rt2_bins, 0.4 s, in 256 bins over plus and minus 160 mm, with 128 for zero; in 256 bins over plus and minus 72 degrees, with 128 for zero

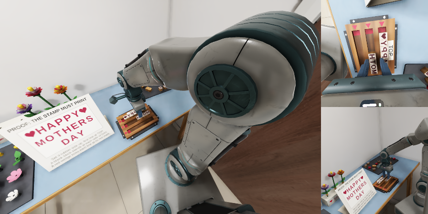R 346 147 61, 0 1 -100, 96 28 0, 32. Camera -5 129 531, 59 -18 -79, -28 -96 0

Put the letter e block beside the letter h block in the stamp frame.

0 182 75 134 129 128 107 181
